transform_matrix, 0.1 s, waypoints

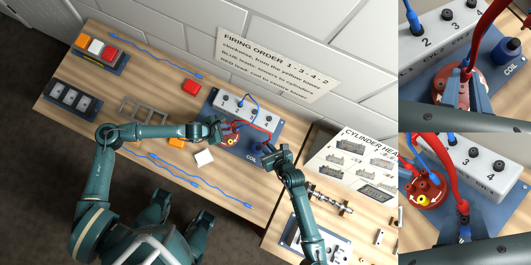R 586 -186 148, 46 54 -71, 76 -65 0, 14. L 583 -23 125, 45 -54 -71, -76 -65 1, 15. Base. Camera 347 -12 1236, 15 8 -99, 45 -89 -1
right matrix: 0.458 0.762 0.457 0.586 0.542 -0.647 0.536 -0.186 0.704 0.003 -0.710 0.148; gripper: 0.014
left matrix: 0.467 -0.761 0.450 0.583 -0.541 -0.648 -0.536 -0.023 0.700 0.007 -0.714 0.125; gripper: 0.015
base: 0.000 0.000 0.000

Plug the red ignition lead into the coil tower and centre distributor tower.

right matrix: 0.458 0.764 0.455 0.585 0.546 -0.645 0.534 -0.185 0.701 0.004 -0.713 0.146; gripper: 0.000
left matrix: 0.462 -0.767 0.445 0.583 -0.547 -0.641 -0.538 -0.023 0.698 0.005 -0.716 0.125; gripper: 0.000
